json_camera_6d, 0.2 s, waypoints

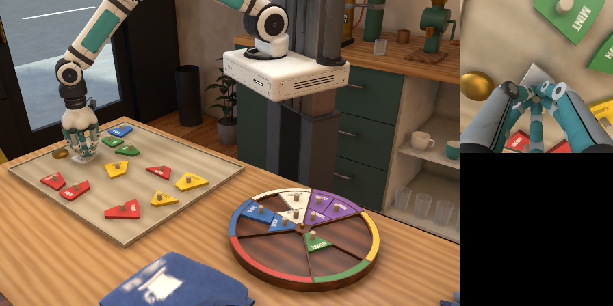R -443 -6 1311, 3 88 47, 45 41 -80, 7, tips 0 -12 146, 12 -4 147, 7 10 147, -6 9 146, -10 -4 147. Base. Camera 637, -3 -88 -47
{"arm": {"position": [-0.443, -0.006, 1.311], "rotation": [0.893, -0.233, 0.385, 0.449, 0.407, -0.796], "gripper": 0.007, "thumb": [0.000, -0.012, 0.146], "index": [0.012, -0.004, 0.147], "middle": [0.007, 0.010, 0.147], "ring": [-0.006, 0.009, 0.146], "little": [-0.010, -0.004, 0.147]}, "base": [0.000, 0.000, 0.000]}

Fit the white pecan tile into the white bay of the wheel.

{"arm": {"position": [-0.443, -0.014, 1.306], "rotation": [0.893, -0.233, 0.385, 0.449, 0.407, -0.796], "gripper": 0.000, "thumb": [0.000, -0.001, 0.139], "index": [-0.006, 0.002, 0.135], "middle": [-0.004, -0.006, 0.135], "ring": [0.004, -0.006, 0.135], "little": [0.008, 0.002, 0.135]}, "base": [0.000, 0.000, 0.000]}
